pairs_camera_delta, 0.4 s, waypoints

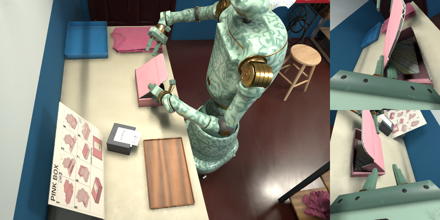R -81 -328 1432, -43 90 -6, -63 -34 -70, 42. L -72 -125 1351, -52 -47 72, 58 42 70, 8. Base. Camera 1123, 10 -60 -79

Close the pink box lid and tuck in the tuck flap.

R: position x=+3 y=+5 z=-31 rotation rx=+12.1 ry=+8.9 rz=+7.8 | L: position x=+0 y=-1 z=+0 rotation rx=+0.2 ry=+0.0 rz=+0.2 grip=-3 | base forward=+0 left=+0 turn_left=+0.0
